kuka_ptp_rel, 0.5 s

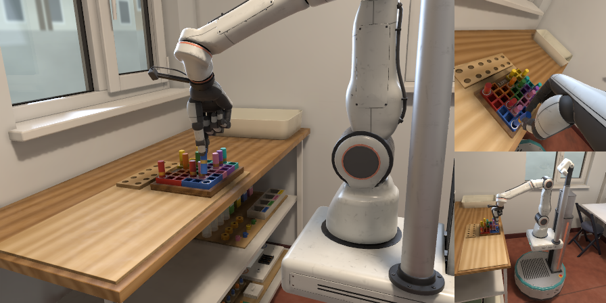R joints -4 -7 121 -55 74 71, 499 -70 143, -2 10 -99, 30 -95 -10, 4, tips 22 49 176, 22 84 178, 9 64 89, -15 61 80, -31 59 73. Torso joints 355. Base. Camera -63 840 426, 46 -85 -27, -89 -46 -5

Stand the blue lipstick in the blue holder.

PTP_REL {A1 0.12, A2 0.21, A3 1.94, A4 0.42, A5 -2.10, A6 2.27}
GRIP(0.0)
SET_thumb({thumb_x -0.2, thumb_y -1.4, thumb_z 0.1})
SET_index({index_x 0.1, index_y 2.4, index_z 0.0})
SET_little({little_x -0.8, little_y -0.9, little_z -0.4})
